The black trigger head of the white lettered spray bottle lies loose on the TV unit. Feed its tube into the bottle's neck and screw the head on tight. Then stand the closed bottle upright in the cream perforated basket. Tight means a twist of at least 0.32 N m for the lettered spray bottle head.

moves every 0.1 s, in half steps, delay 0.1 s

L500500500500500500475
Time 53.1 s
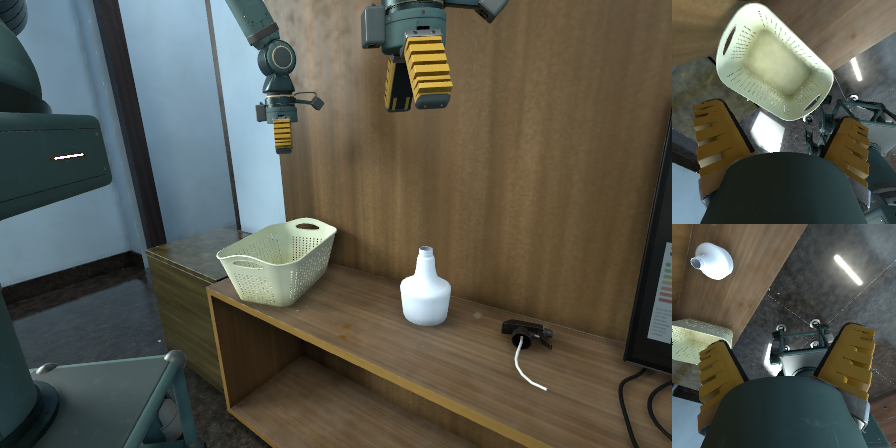C517 R522498358500600500510500400087e462402322 L469516459500600500510500400087e429397434

L502502499
R499500498 L505504496499500498500
R501498491 L519514488501502493500
R500494485 L536526476501504487500
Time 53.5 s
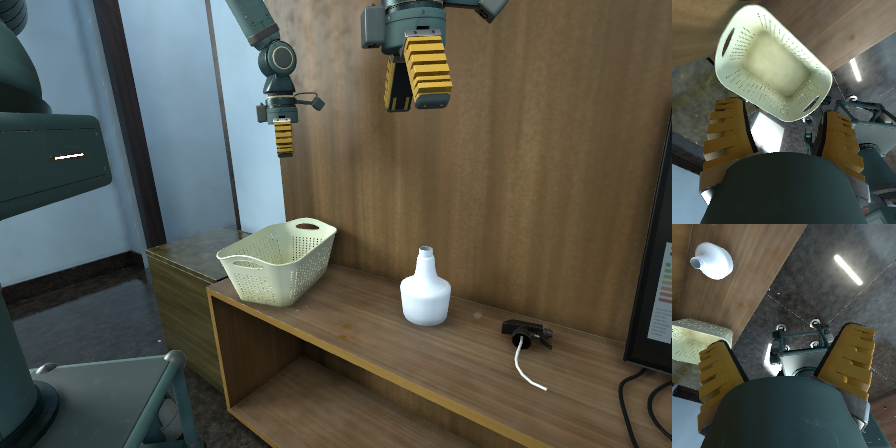C517 R522498358500600500510500400087e462402322 L469516459501600500510500400069e429397434

R499492477 L554538462500506480500
R497490473 L565546453500506474500
R498490470 L572550448501506471500
R498490470 L572550450501506471500
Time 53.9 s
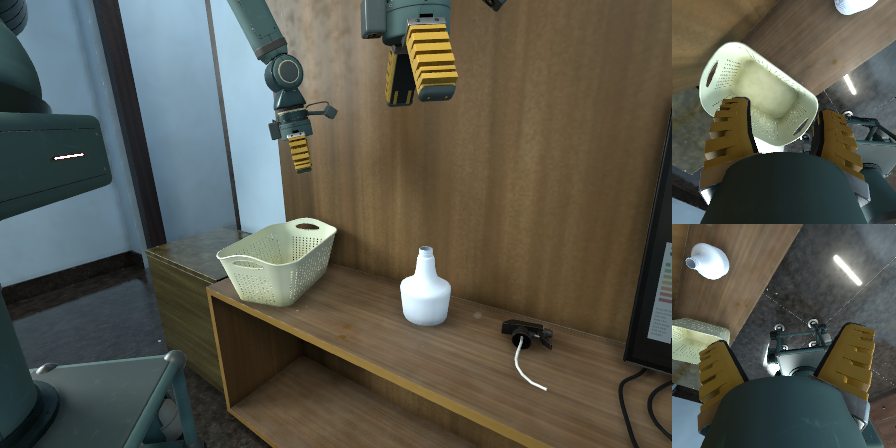C517 R522497353500600500510500400087e462399319 L480524451514599500506499400063e435402435

R499488468 L574552449501506471500
R498490468 L573552448501506471500
R498490468 L573552448501508471500
R498490470 L574552449501508471500
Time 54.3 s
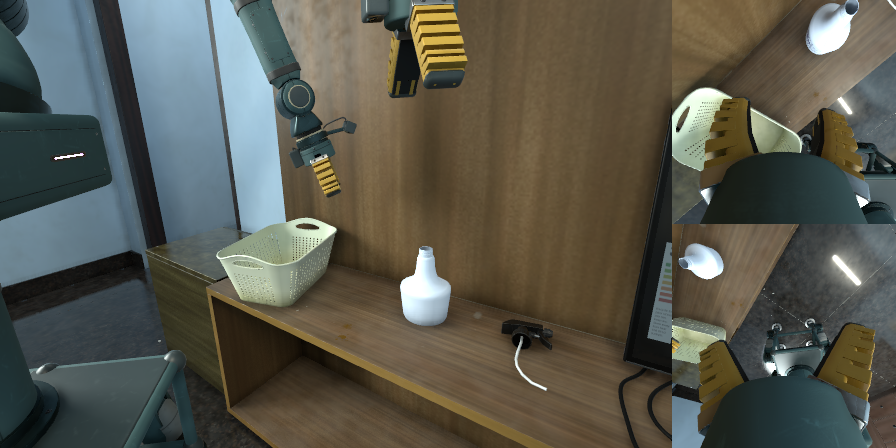C517 R521494346500600500510500400087e461396314 L497537439536593499500499400063e444413435

R498488470 L574552449501506471500
R498490470 L572550450499506472500
R499490468 L572550448498506470500
R500490470 L571552451498506470500
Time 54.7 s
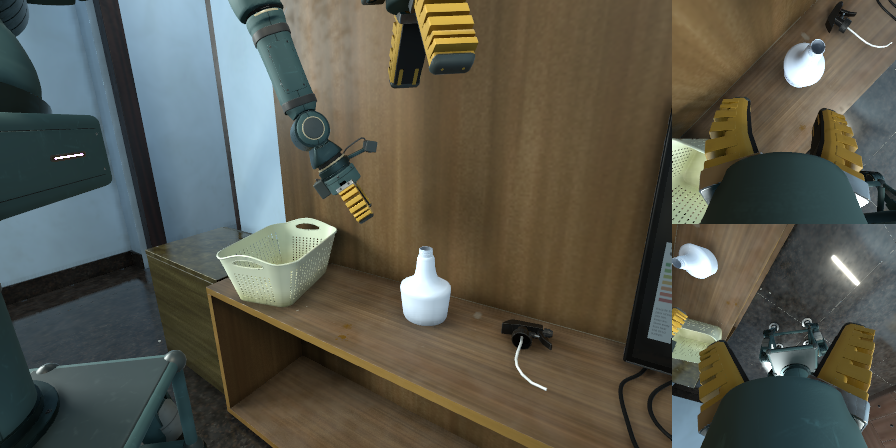C517 R521492340500600500510500401087e460393310 L512547429552585497495500400063e452428434

R497490473 L566548455498506475500
R499490477 L557540461499506477500
R498494484 L540526472499504483500
R498498490 L522516484501502491500
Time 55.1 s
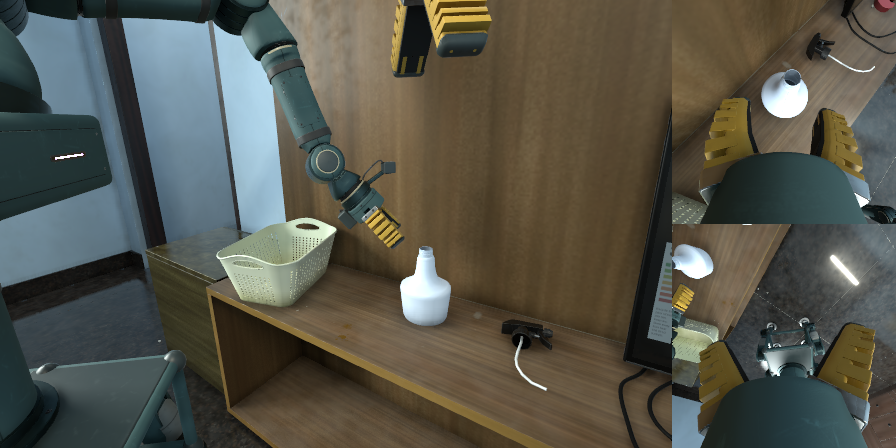C517 R521490334500600500510500400087e459390306 L527558418569572493491500400063e457445432

L509504496
hold
hold
L500502500
L502504499
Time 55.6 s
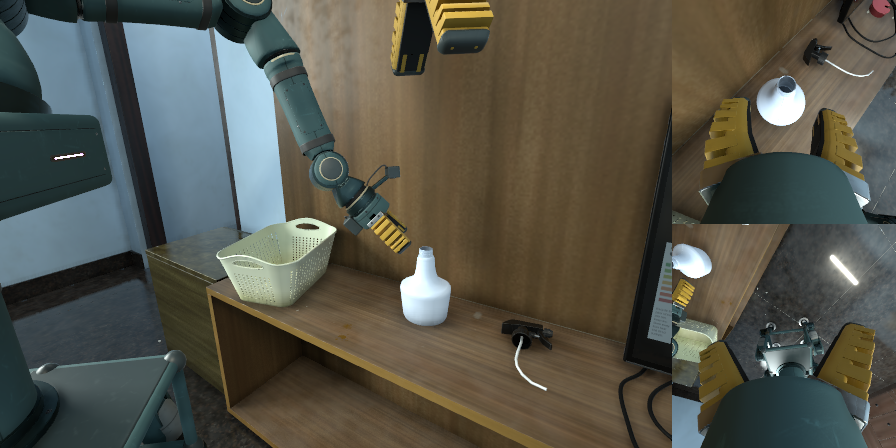C517 R521490333500600500510500400087e459390305 L529559417570571493490500400063e458448431

L508510499
L523524497
R502500499 L536538493
L541544494499502498500
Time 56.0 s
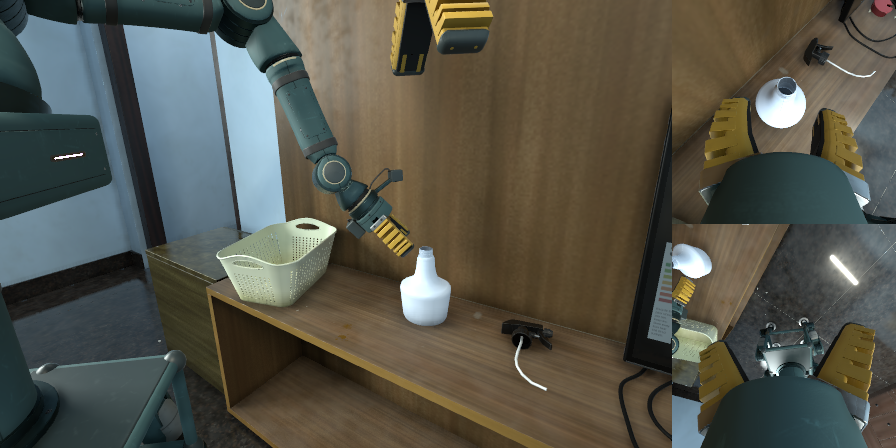C517 R521490333500600500510500400087e459390305 L530560417570571493490500400063e459452430

L539544495
L533536497500500500500
L529528497500500500460
R500500500 L519516499500500500460
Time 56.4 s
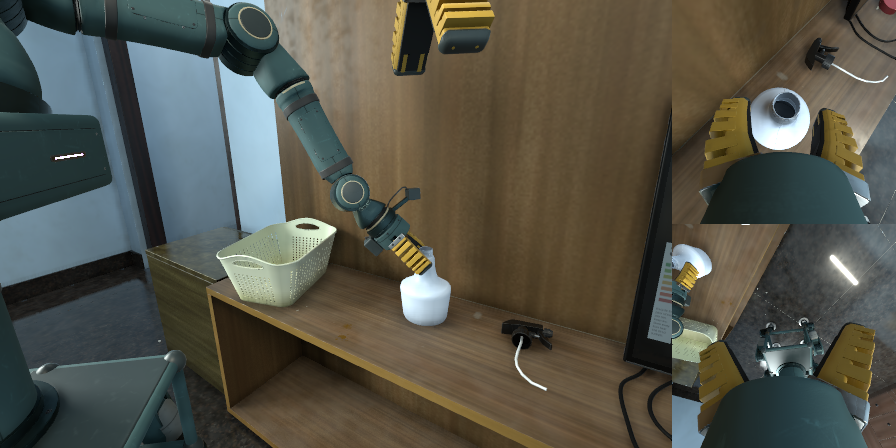C517 R521490333500600500510500400087e459390305 L538570416571570492489500401063e461464427

L507508501500498500460
hold
L499500498500500500460
L499502498500502500490
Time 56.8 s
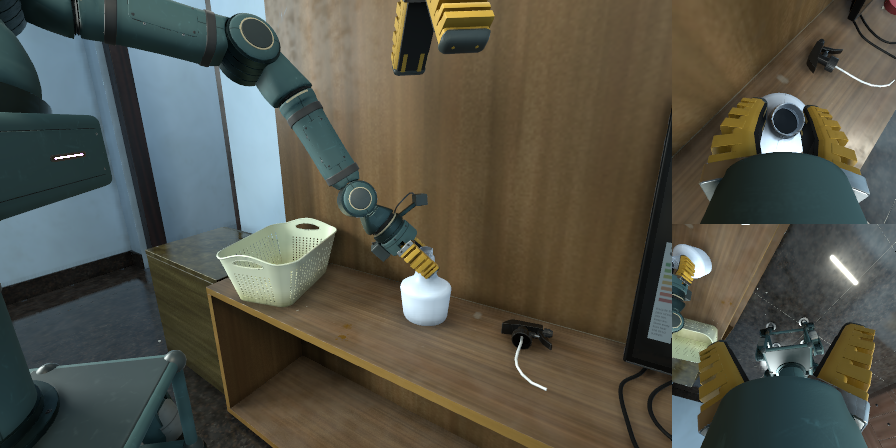C517 R521490333500600500510500400087e459390305 L542572416571570493490500401036e461468426

L500502500500500500490
L500502500500500500490
L500504500500500500490
L500504500500500500490
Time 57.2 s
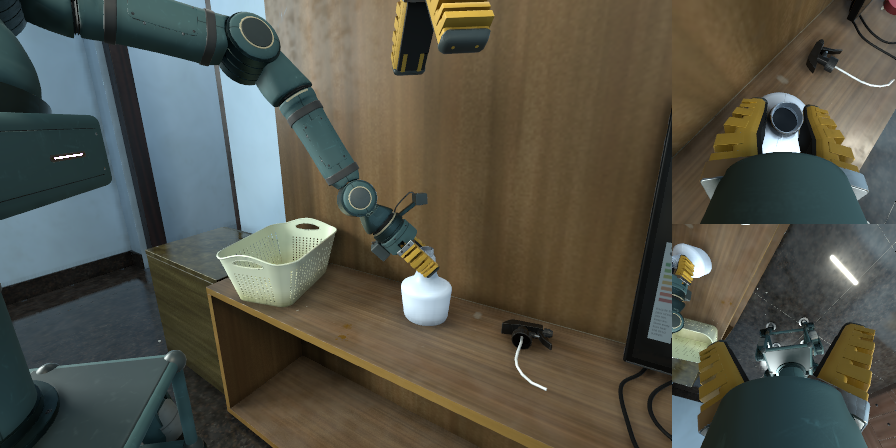C517 R521490333500600500510500400087e459390305 L542572416571570493490500401034e461468426

L500504500499500503490
L500504500499500503490
L500504500500500500500
hold
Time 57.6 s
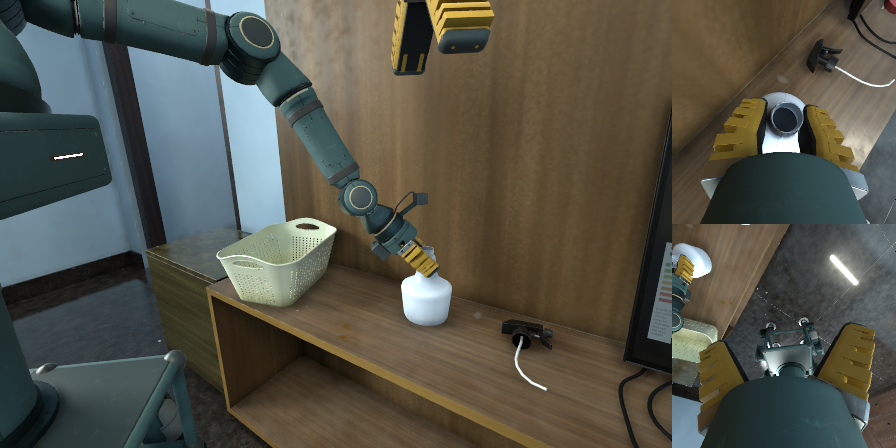C517 R521490333500600500510500400087e459390305 L542572416570571493490500401034e461467425

hold
L497500499
L497492499
L500468500
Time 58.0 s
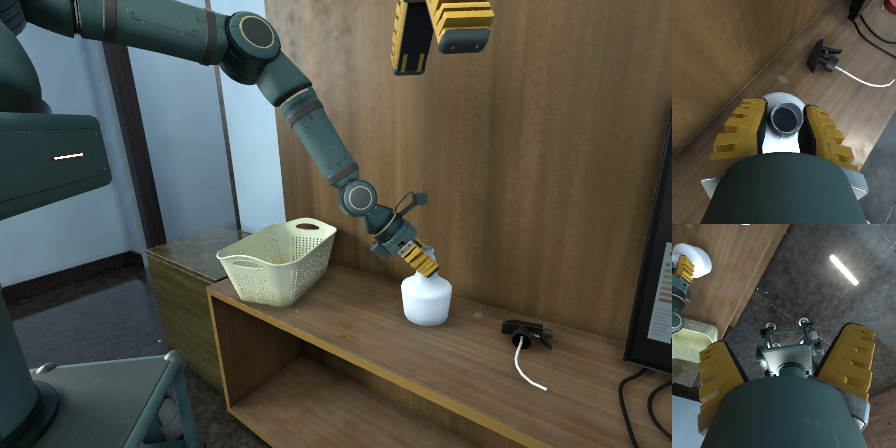C517 R521490333500600500510500400087e459390305 L542572416571570493490500401034e461467425

L503446501
L501438502
L500444500
L500460500
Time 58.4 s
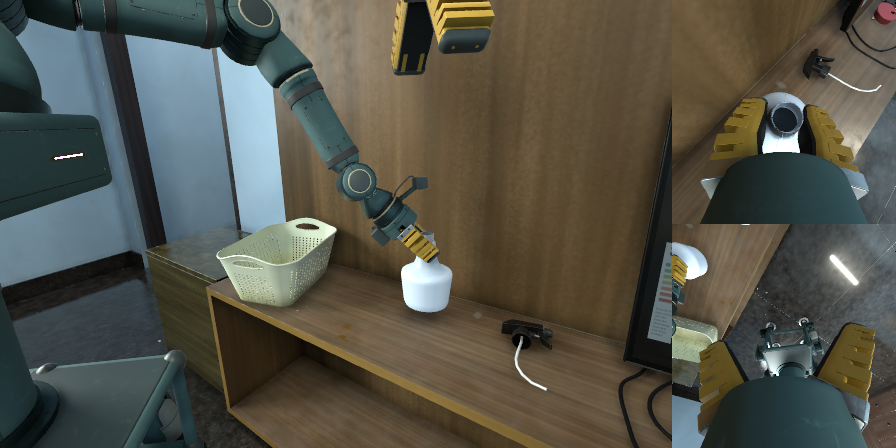C517 R521490333500600500510500400087e459390305 L542563416571570493490500401034e462457426

L500482500
L502494499
L502498499
hold
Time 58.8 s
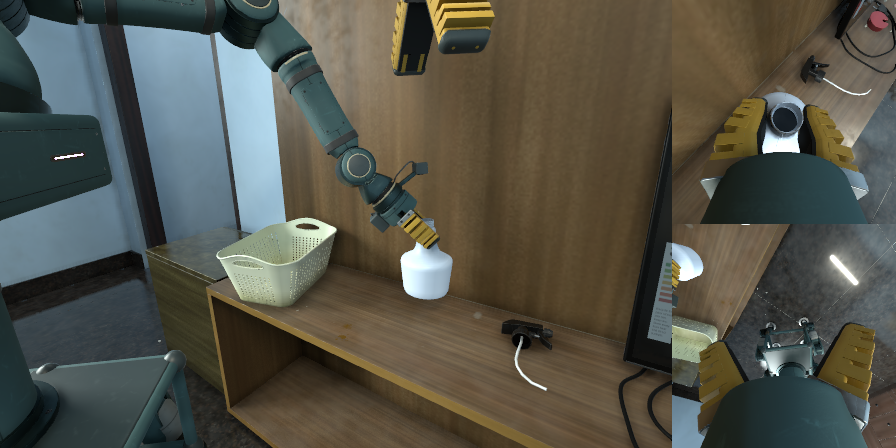C517 R521490333500600500510500400087e459390305 L542557416571571493490500401034e462452426

hold
L505500491
L513500479499500498500
L531498455500498494500
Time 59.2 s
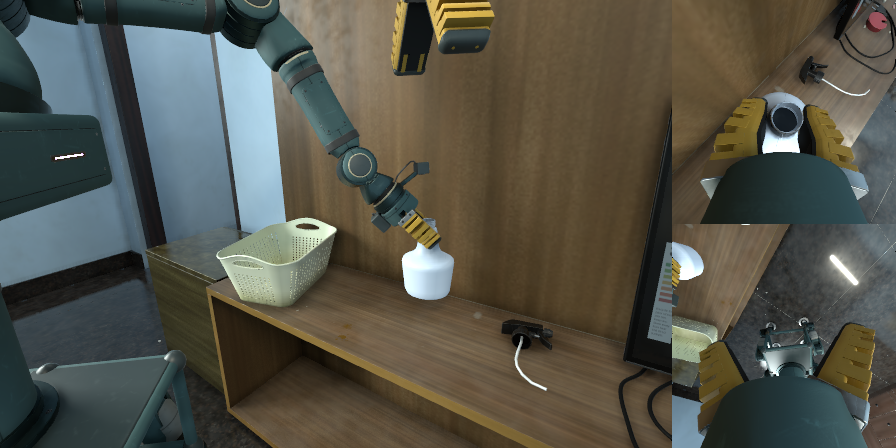C517 R521490333500600500510500400087e459390305 L542557415571570493489500401034e462452426

L547498431501496491500
L556498416501494491500
L558498411500494489500
L560496410500494489500
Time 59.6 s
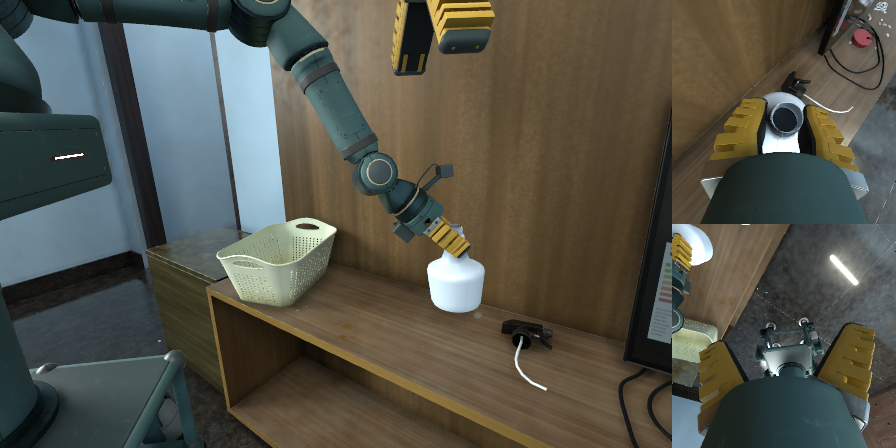C517 R521490333500600500510500400087e459390305 L553557399575566495492500400034e469454414

L559496413500494489500
L561496407500496489500
L559498408500496489500
L557500413500494489500
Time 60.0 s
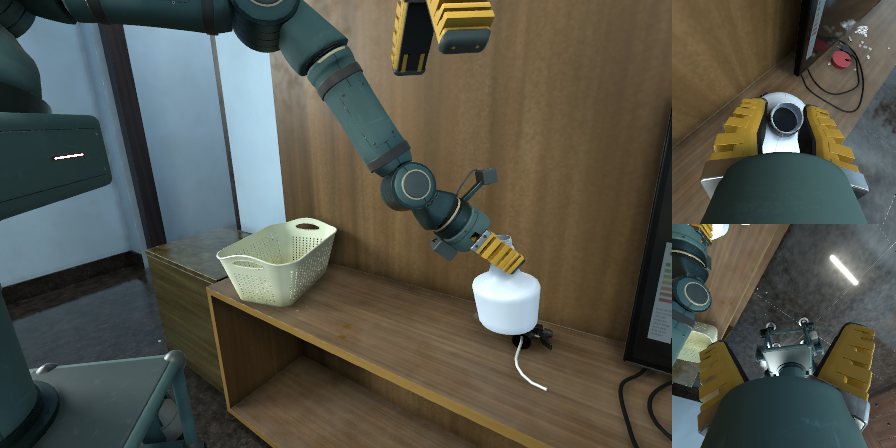C517 R521490333500600500510500400087e459390305 L566556380580560497496501400034e475459394

L552506422498494490500
L536522446500496494500
L518538471500498496500
L506550489
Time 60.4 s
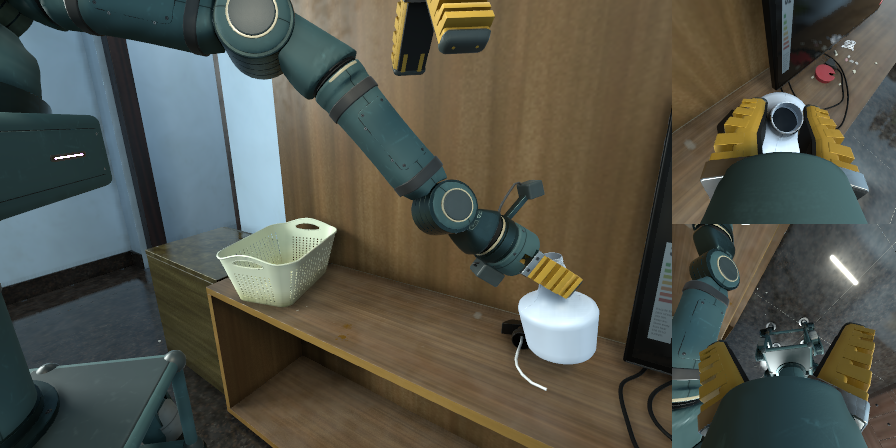C517 R521490333500600500510500400087e459390305 L576559365584555500499500400034e476471377

L497554499499498503500
L485542506499494509500
L473528509500488515500
L462514514500484520500
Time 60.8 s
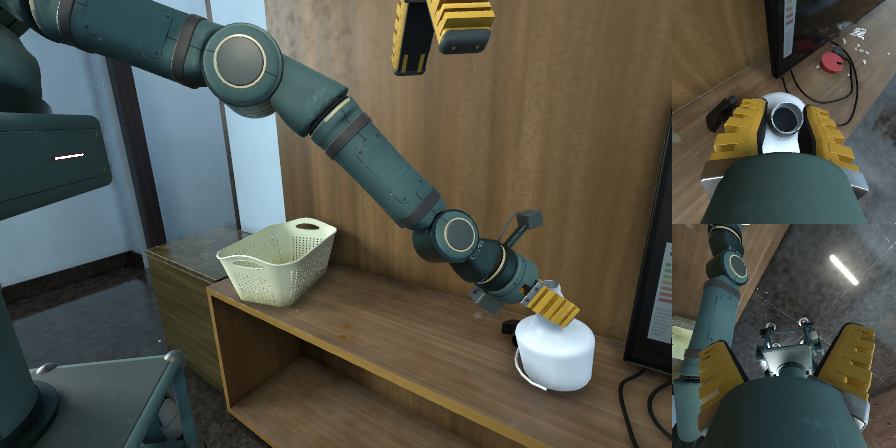C517 R521490333500600500510500400087e459390305 L575568365582557501501500400034e472484372

L451508518499480524500
L446504527498478520500
L444502532499478513500
L447502539499480507500
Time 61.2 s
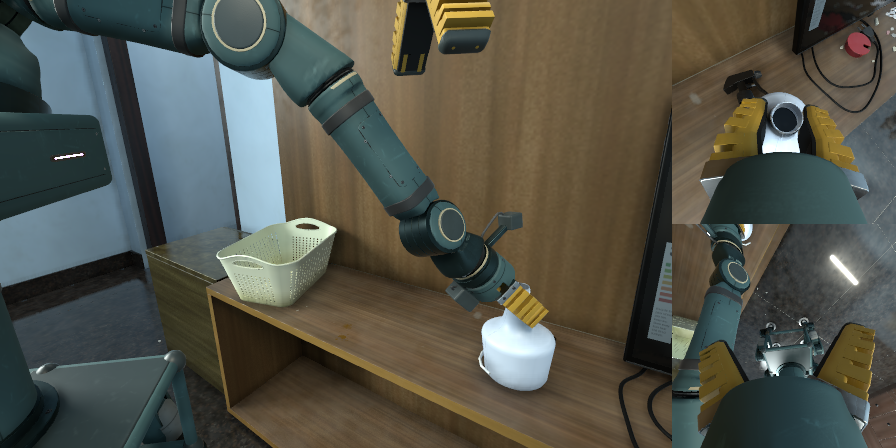C517 R521490333500600500510500400087e459390305 L563571369571569512517500402034e475473369

L456500540499482503500
L464496539500484500500e506474526
L473488533500486500500e504470520
L482470520501486502500e505460507
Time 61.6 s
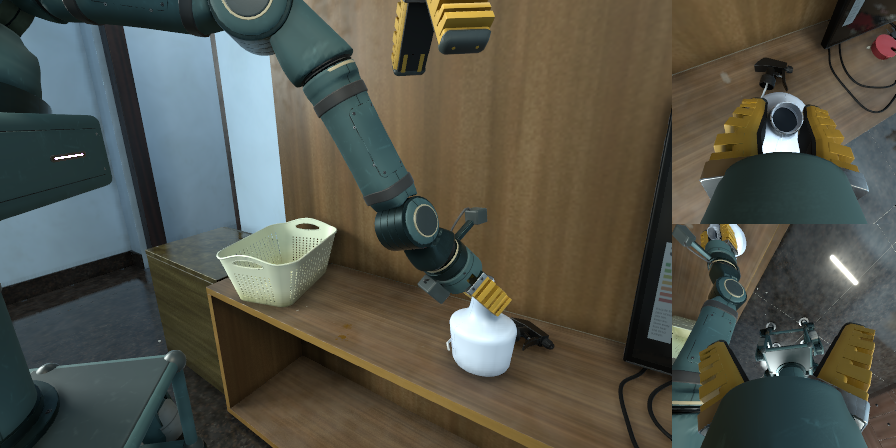C517 R521490333500600500510500400087e459390305 L554570378568570521530500405034e477465373

L488452507501488502500e505446491
L477452512500488500500e504440498
Re497502499 L458460524500488500500e501442517
L435482540500488500500
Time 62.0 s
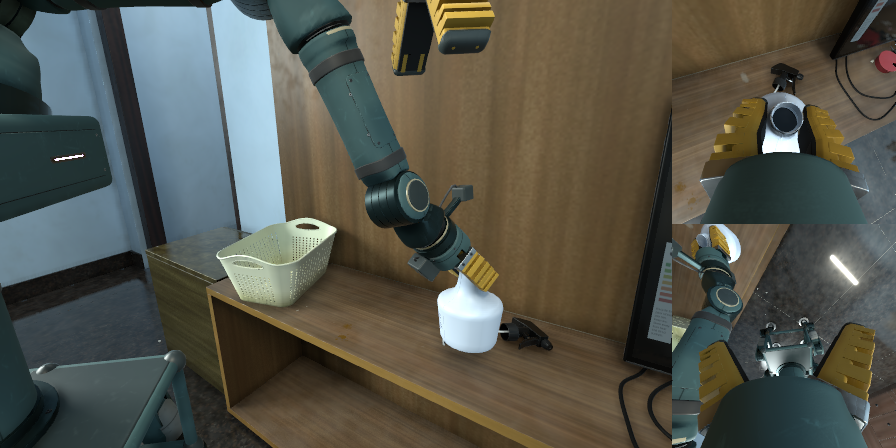C517 R521490333500600500510500400087e459390305 L550561381565571527539500408034e478454374

L419496551500490500500
L410506555500490500500
L407506556500490500500
L410506555500492500500
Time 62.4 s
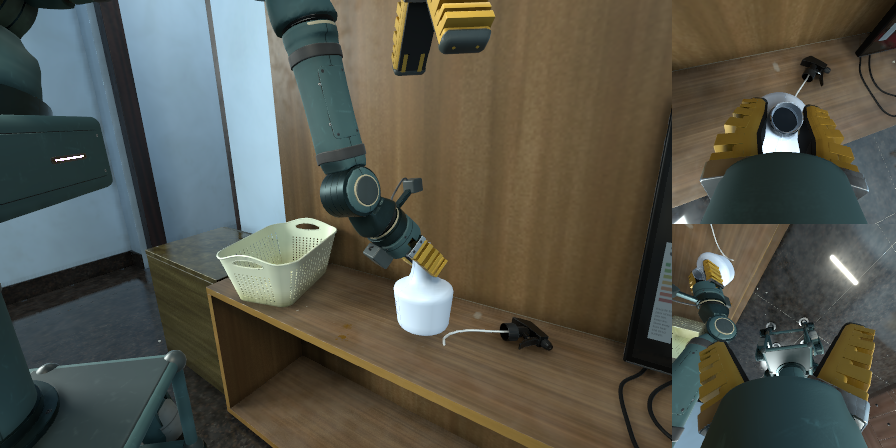C517 R521490333500600500510500400087e459390305 L534560390563571532545500411034e477446383

L410508555500490500500
L410510555500490500500
L410512555500492500500
L419526551501494502500
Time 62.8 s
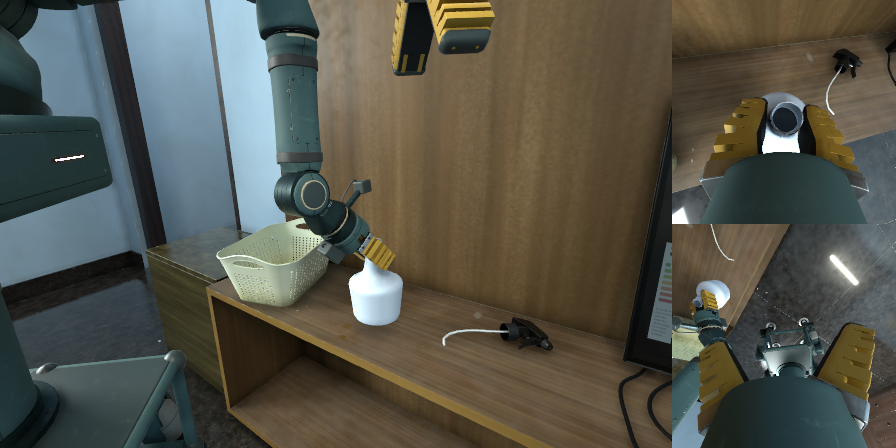C517 R521490333500600500510500400087e459390305 L514562402561570536551500414034e475444394

L435540540500494500500
L458546524
L481540512
L495524504
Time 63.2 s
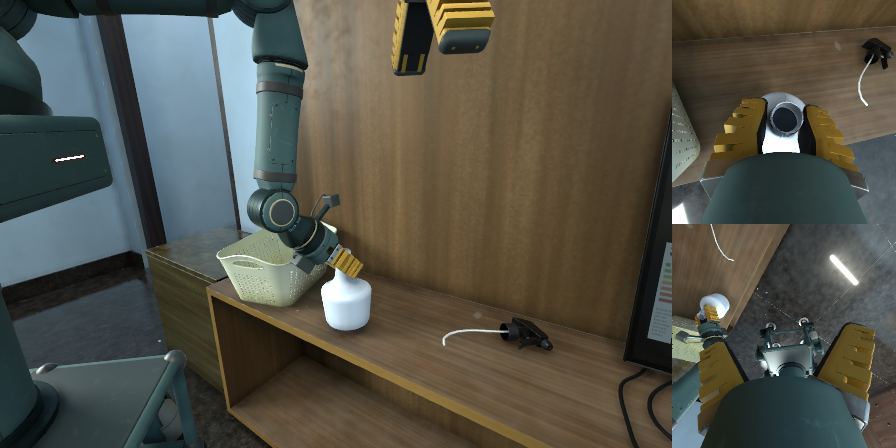C517 R521490333500600500510500400087e459390305 L500569411560571538554499416034e474451401

L498512501
hold
hold
hold
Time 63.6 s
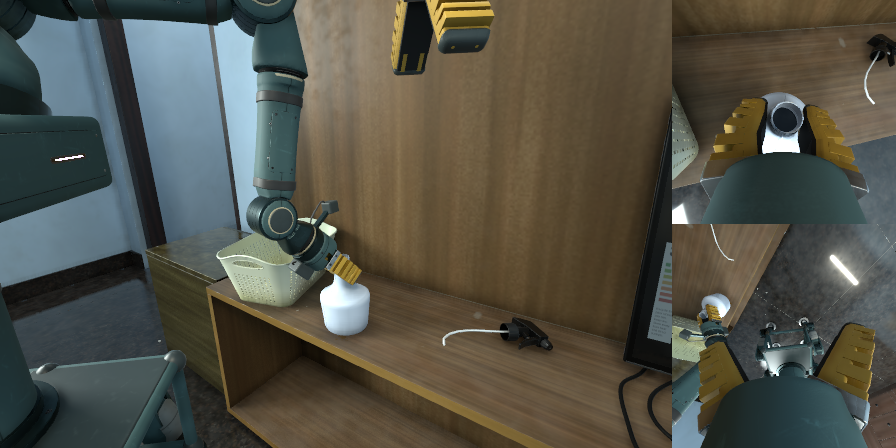C517 R521490333500600500510500400087e459390305 L499572411560570538554500416034e474454402

L500500500
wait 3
L500500500500500500532
hold
hold
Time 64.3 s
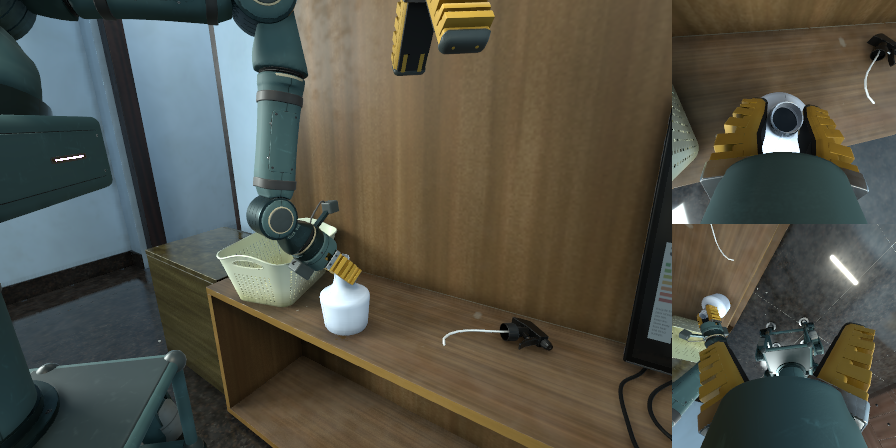C517 R521490333500600500510500400087e459390305 L499572411560571538554500416034e474454402

hold
hold
hold
hold
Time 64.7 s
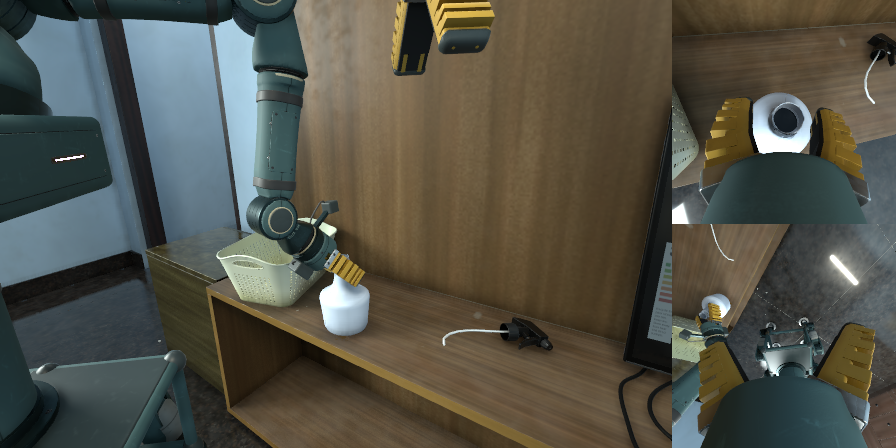C517 R521490333500600500510500400087e459390305 L499572411560571538554500416060e474454402

L499496498
L494486496
L483464490
L477446481
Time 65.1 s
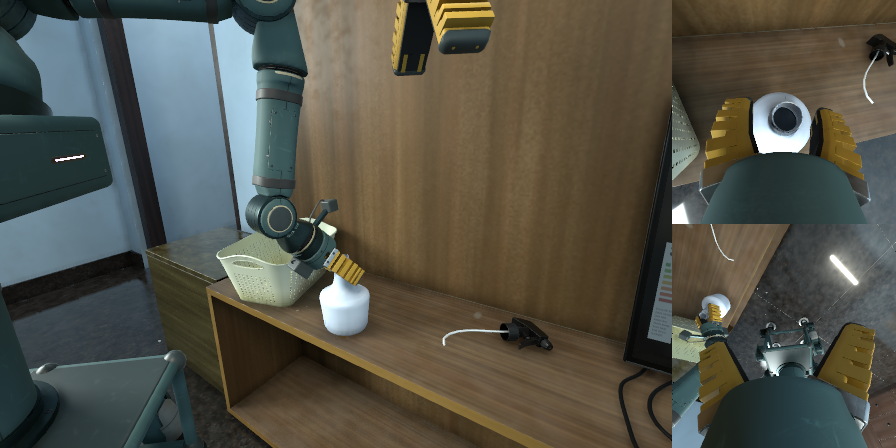C517 R521490333500600500510500400087e459390305 L499571411560570538554500416060e474452402

L479434476
L497440471500498500490
L528458464498494501500
L558476458498490501500
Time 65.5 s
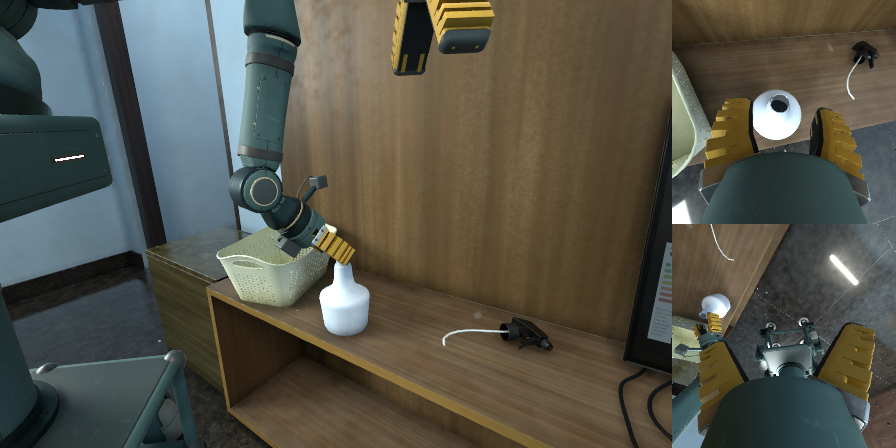C517 R521490333500600500510500400087e459390305 L495558406560571538555499416060e474440399

L577488457498490501500
L585498456498490501500
L585506456496490502500
L578520459496492502500
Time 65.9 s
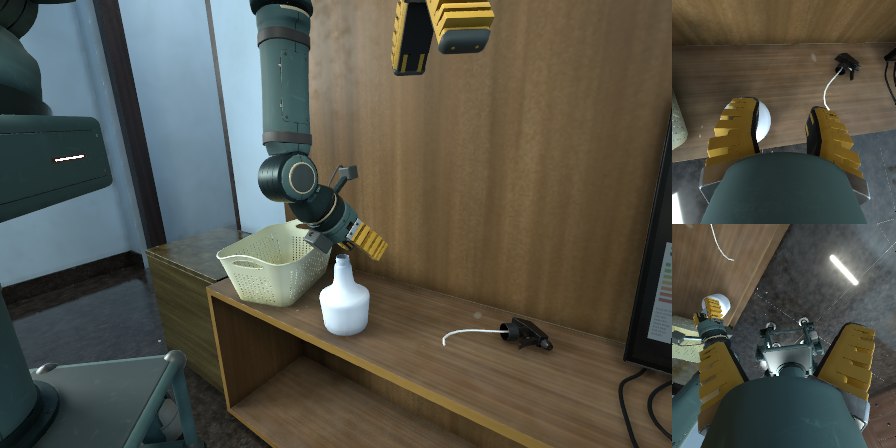C517 R521490333500600500510500400087e459390305 L511555397556571542561498421051e475437389

L575538462497494499500
L566556466499494498500
L560566468500496500500
L555566471498498501500
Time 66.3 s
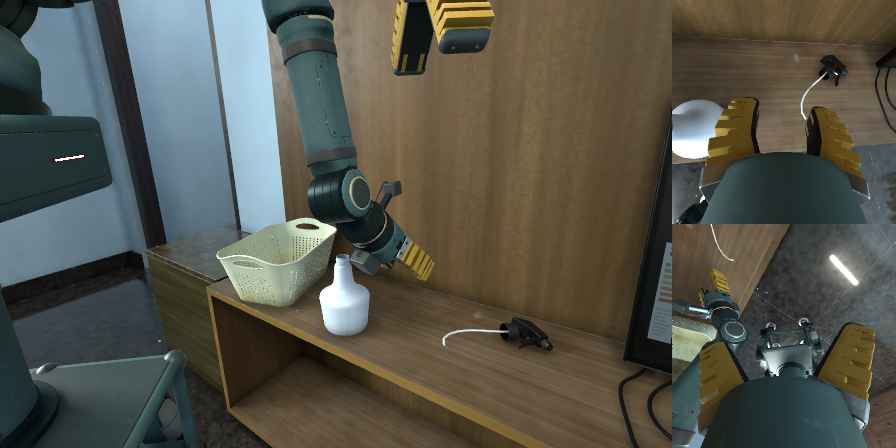C517 R521490333500600500510500400087e459390305 L527563388554572544565497424051e477447380

L547560474498498501500
L535546481
L521528489
L509512496499500498500
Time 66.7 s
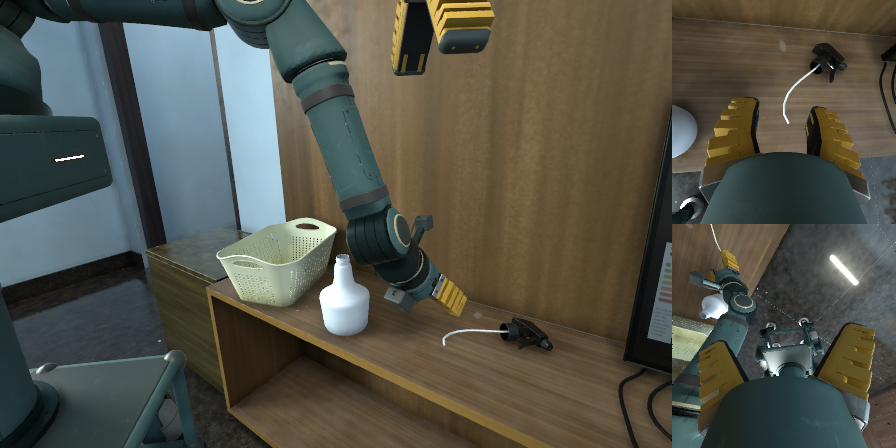C517 R521490333500600500510500400087e459390305 L538575383552573544567497426051e477463374

hold
hold
L501504502500500500472
L501508502
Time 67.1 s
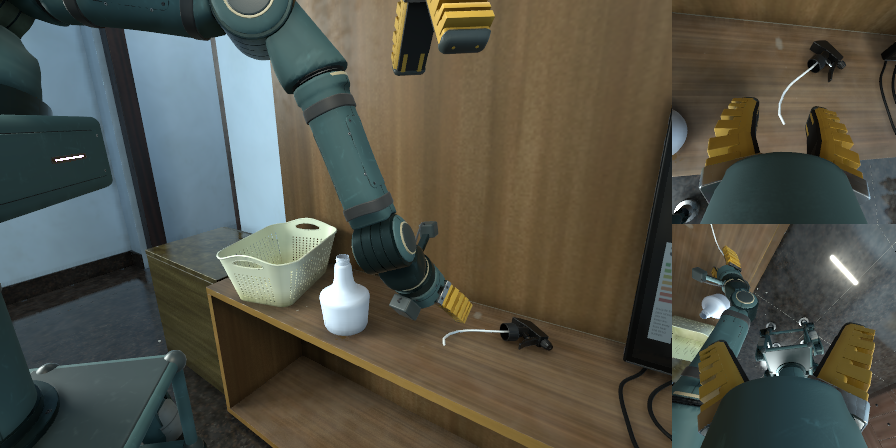C517 R521490333500600500510500400087e459390305 L539577382553573544567496426051e477466374

L503522501
L505536502
L506550504
L509556505500502500500
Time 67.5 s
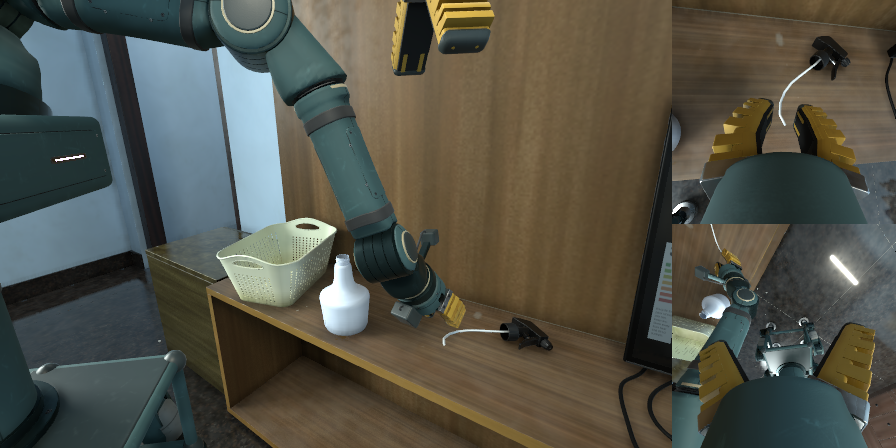C517 R521490333500600500510500400087e459390305 L540581382553573544567496426025e476471373

L511552506
L513544510
L515532509
L512522508500500500475
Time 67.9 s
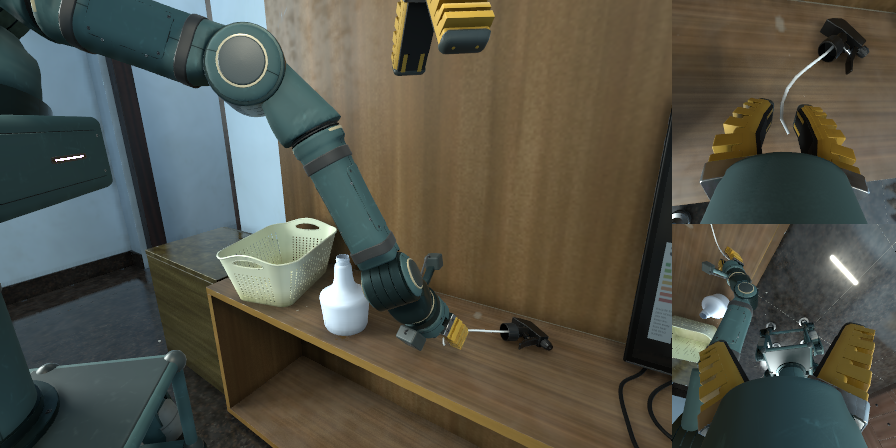C517 R521490333500600500510500400087e459390305 L542592384553573544566497425025e472486373

L509512505
L503504503
hold
L500500500
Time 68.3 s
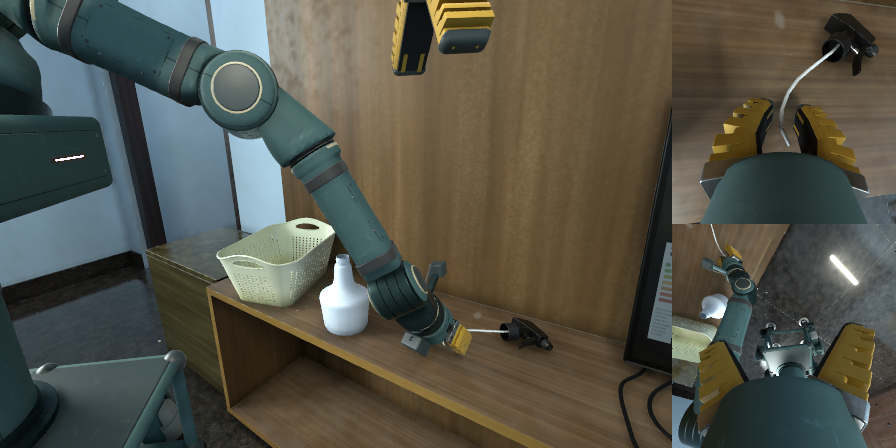C517 R521490333500600500510500400087e459390305 L544595385553573544566497425020e469491374

hold
hold
hold
hold
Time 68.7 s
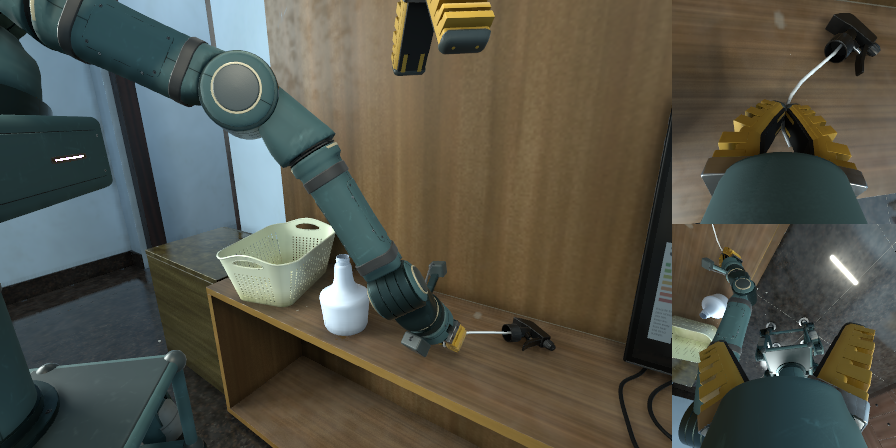C517 R521490333500600500510500400087e459390305 L544595385553573544566497425000e469491374

L498500501
L491500499
L476500495
L462500492
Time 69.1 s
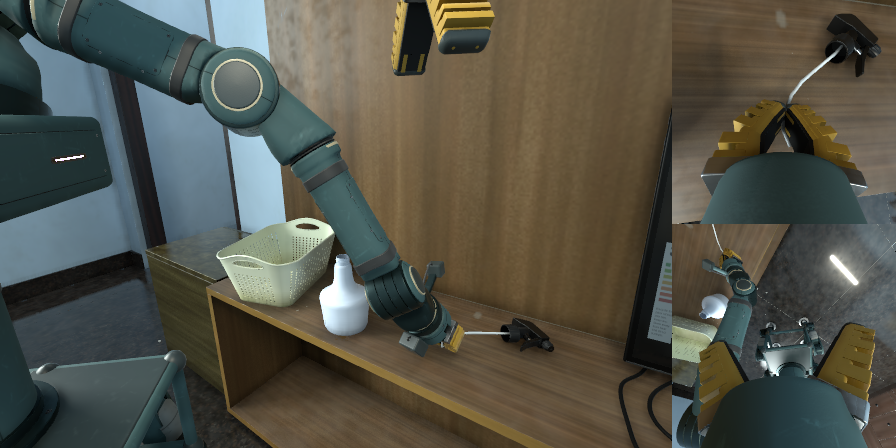C517 R521490333500600500510500400087e459390305 L542595385553573543566497425000e470491374

L449500491
L439500489
L436500488500498500500
L434500487
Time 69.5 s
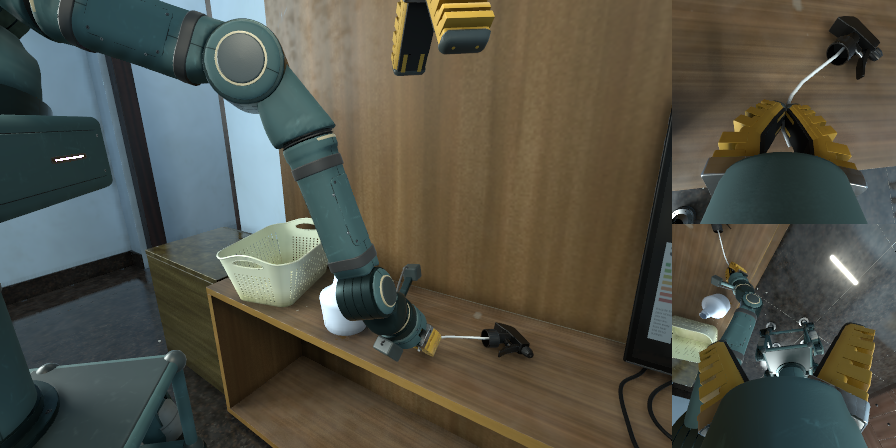C517 R521490333500600500510500400087e459390305 L531595383553573543566496425000e473483373

L436500488
L436502488
L437500490
L437500490500498500500
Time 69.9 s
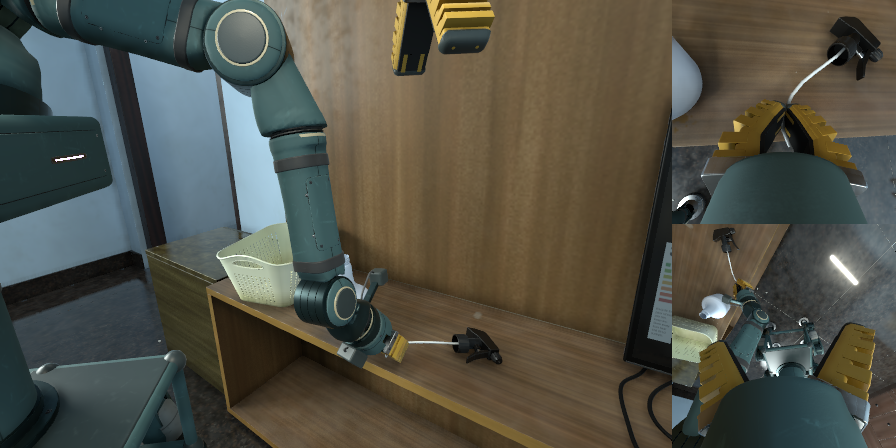C517 R521490333500600500510500400087e459390305 L517595380553573544567496426000e474478371

L434502488
L438502487
L445500488e500500500
L454500493
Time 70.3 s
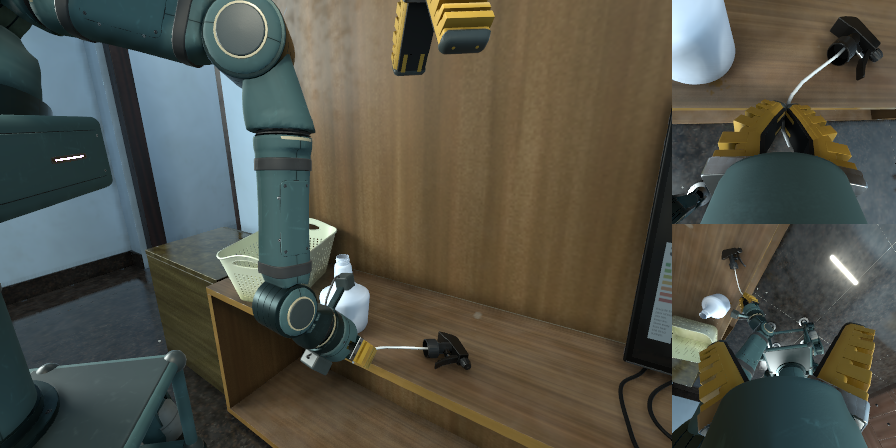C517 R521490333500600500510500400087e459390305 L503595377553573544567496426000e474476370

L472502496
L486502497500498500524
hold
L498500501501500502500
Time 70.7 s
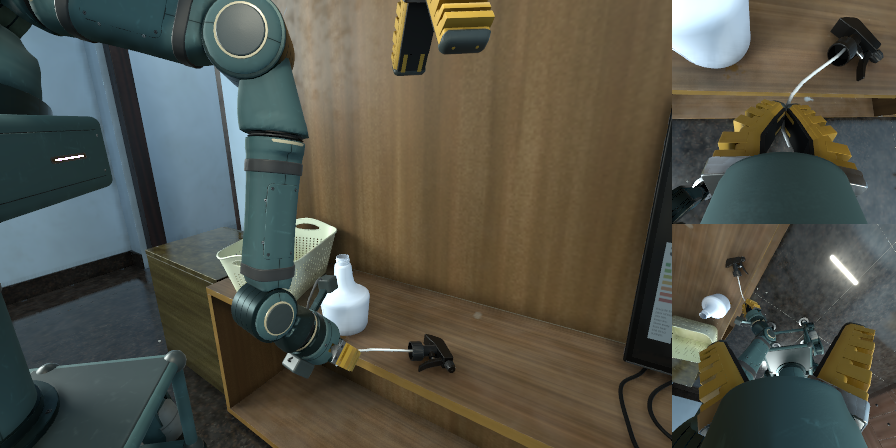C517 R521490333500600500510500400087e459390305 L498595376552573544568496427000e474477370

hold
hold
L499496498
L497486497
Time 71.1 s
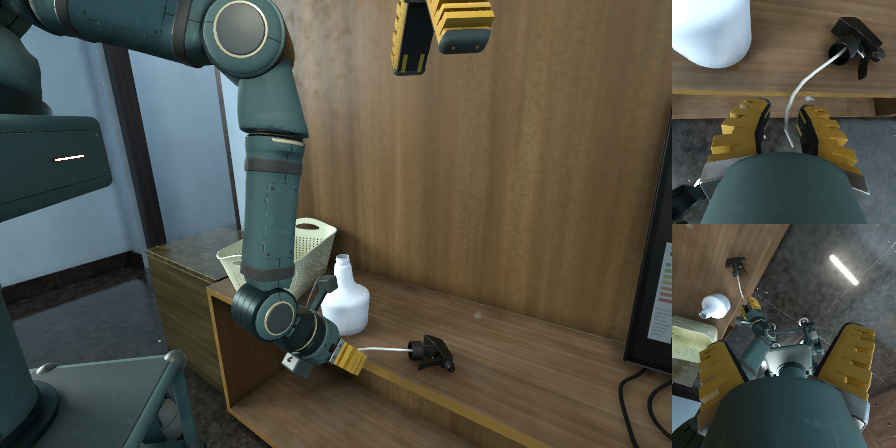C517 R521490333500600500510500400087e459390305 L497595376552573545568497426032e474477370

L490464491
L486442486
L483432485
L484434487
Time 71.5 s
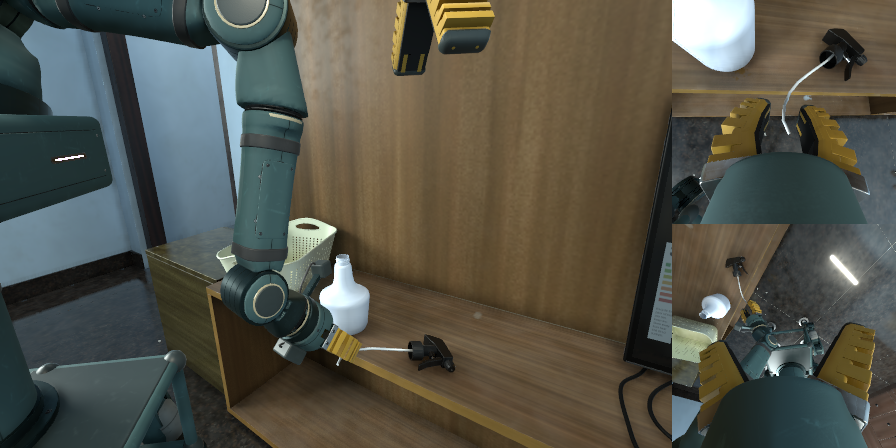C517 R521490333500600500510500400087e459390305 L495588375552573544567497426032e476470369

L489456489
L495478493
hold
hold
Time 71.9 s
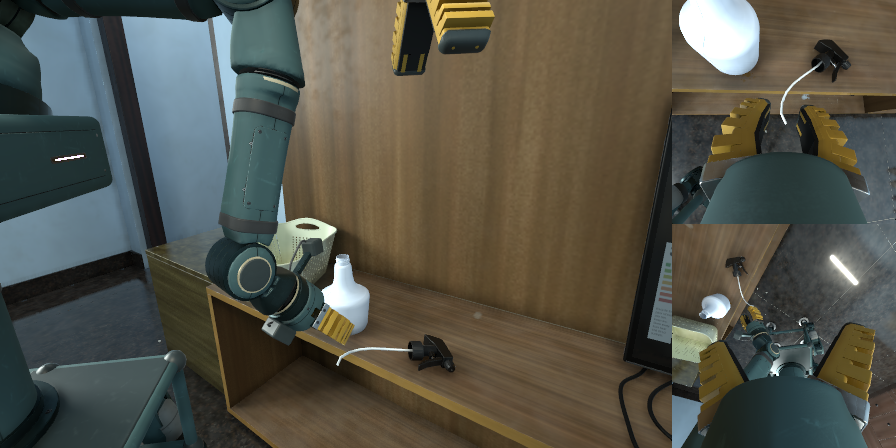C517 R521490333500600500510500400087e459390305 L493578372552573544568497426032e477460368

hold
L503500501500502500530
L505500502499504503500
L513498505495510509500
L522498506490516513500
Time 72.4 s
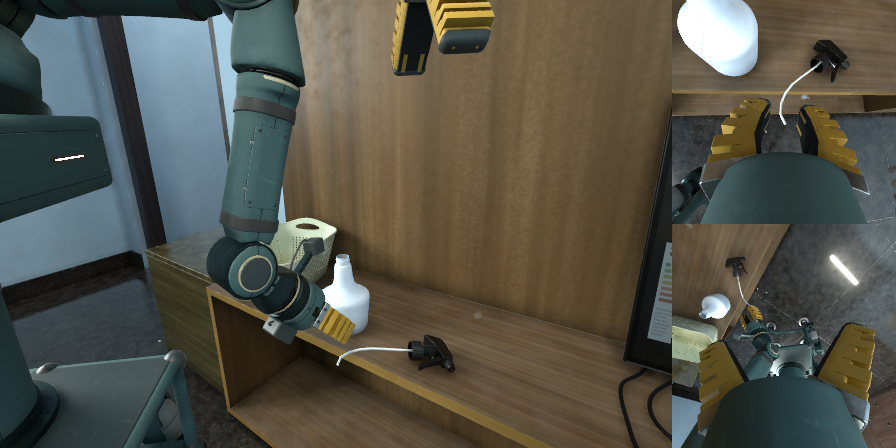C517 R521490333500600500510500400087e459390305 L493578372552573544567497426032e477460368

L527498508486520519500
L532498510485524521500
L534498509485526521500
L534498509486526523500
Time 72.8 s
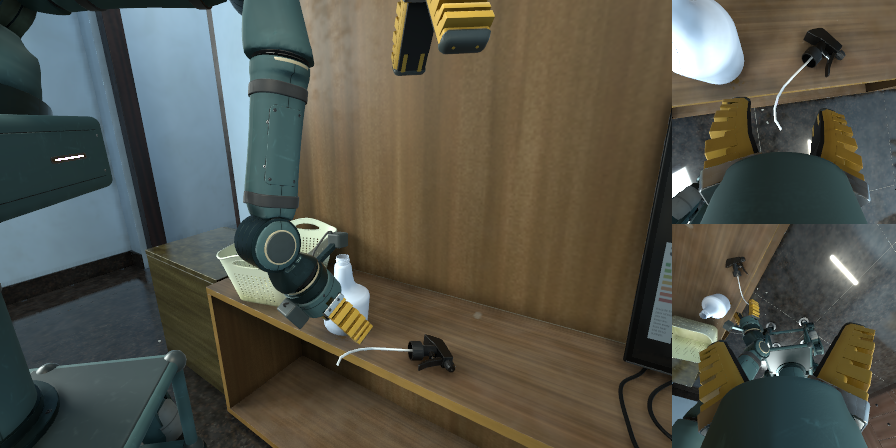C517 R521490333500600500510500400087e459390305 L499577374547583529555498417063e478454375

L534496509487526525500
L534496509489524524500
L535496511491526525500
L534498509491526525500
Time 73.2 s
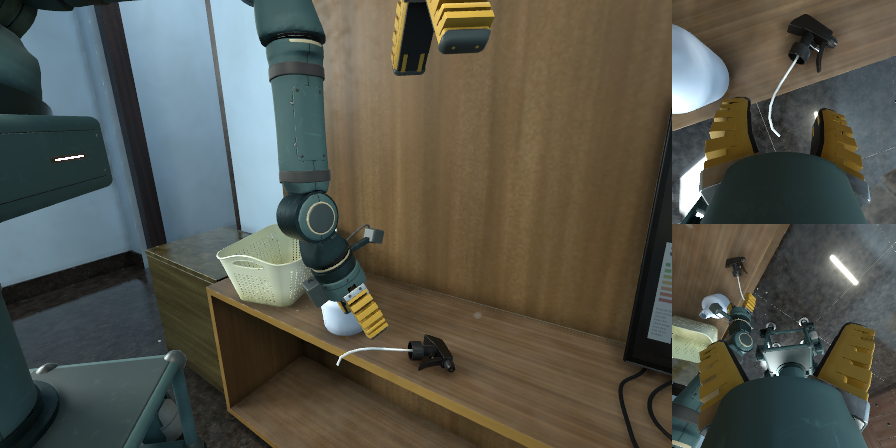C517 R521490333500600500510500400087e459390305 L507577376536593513539498408063e478448380

L534498509491526525500
L532498510494526526500
L534496509496526528500
L534496508496526528500
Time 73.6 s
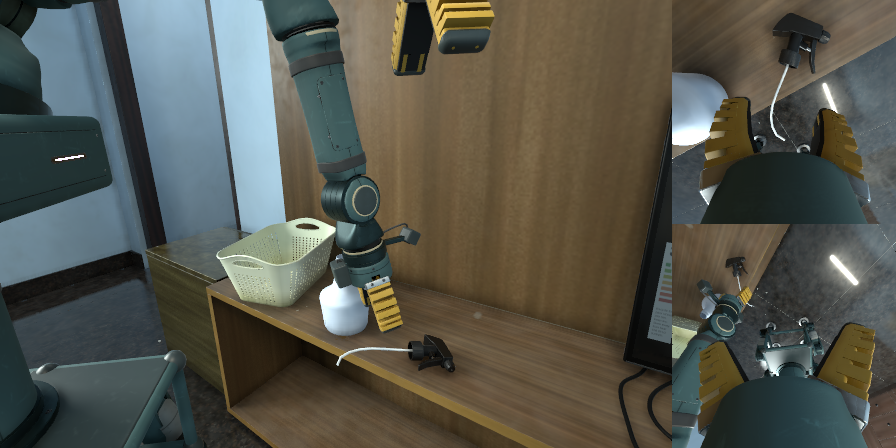C517 R521490333500600500510500400087e459390305 L514576379519598502520498402063e478448375

L534498508498524527500
L532502508499524524500
L525508507500520522500
L516516506498514516500
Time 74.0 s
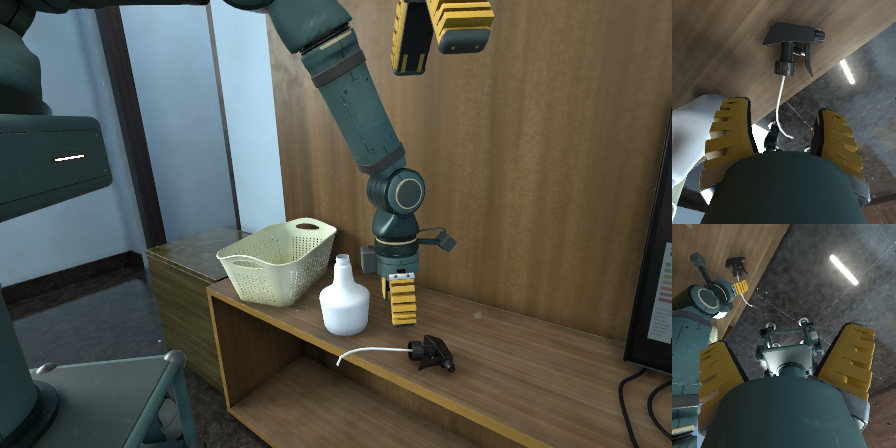C517 R521490333500600500510500400087e459390305 L521576380501600499504499400063e477456369

L508516503499508509500
L503510501
L500504500
L498502501500500500500
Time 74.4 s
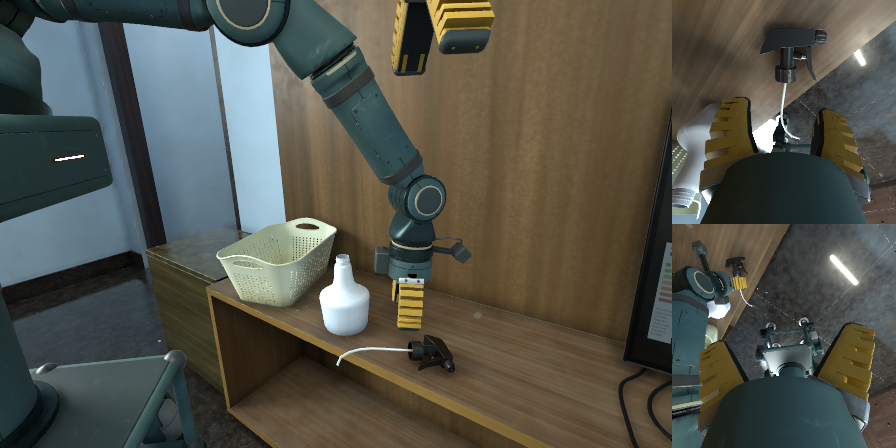C517 R521490333500600500510500400087e459390305 L524578381491600499494498400063e477464370

hold
L500500500
L500500500500500500460
L500502500500500500460
L500508500500500500460
